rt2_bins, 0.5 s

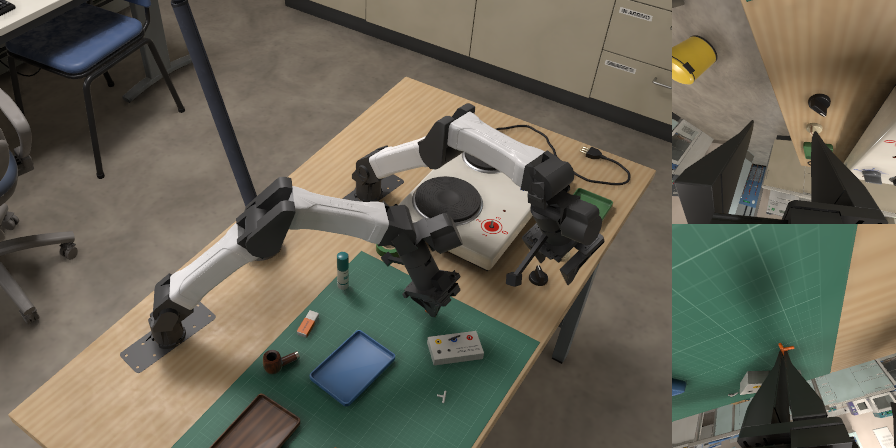R 415 113 14, 50 11 -86, -3 99 11, 3. L 563 313 98, 19 45 -87, -97 24 -9, 75. Camera 966 -694 1212, -51 50 -70, 71 71 -2

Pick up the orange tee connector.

0 140 122 174 101 89 165 255 129 128 129 128 128 128 0
